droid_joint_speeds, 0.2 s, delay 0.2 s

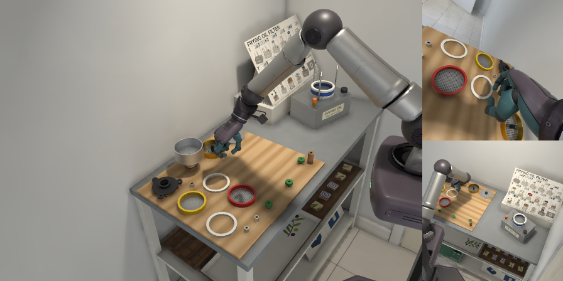R joints 13 56 -5 82 62 44 -115, 621 -44 975, 0 0 -100, 60 80 0, 9, tips 18 30 107, 18 64 107, 6 43 74, -10 41 66, -21 39 60. Torso joints 835. Base. Camera 198 854 1769, 39 -71 -59, -90 -42 -8

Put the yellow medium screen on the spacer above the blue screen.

[-0.27, 0.38, 0.09, -0.60, -0.32, 0.28, 0.03, 0.91, 0.000, 0.000, 0.000, 0.000, 0.000, 0.000, 0.000, 0.000, 0.000, 0.000, 0.000, 0.000, 0.000, 0.000, 0.000, 0.000, 0.000, 0.000, 0.00]
